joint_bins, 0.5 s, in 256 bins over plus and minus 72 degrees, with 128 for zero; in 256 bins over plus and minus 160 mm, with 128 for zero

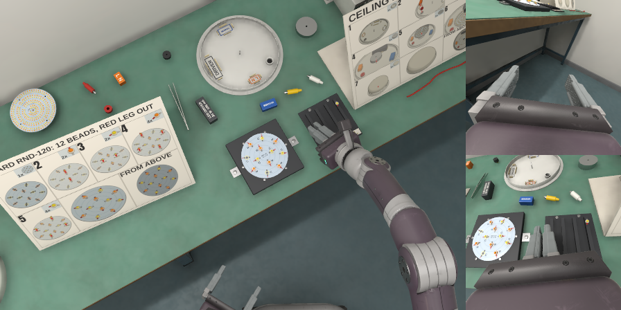R joints -12 35 22 78 108 19 56, 655 5 854, 65 46 -60, 58 -82 1, 7. L joints 71 46 48 123 -91 -70 143, 289 205 738, 82 -51 -26, -53 -85 2, 94. Torso joints 549. Base. Camera 238 216 2218, 25 0 -97, -2 -100 0

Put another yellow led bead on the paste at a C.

119 142 113 122 93 147 146 20 128 128 128 128 128 128 128 255 128 128 128 128
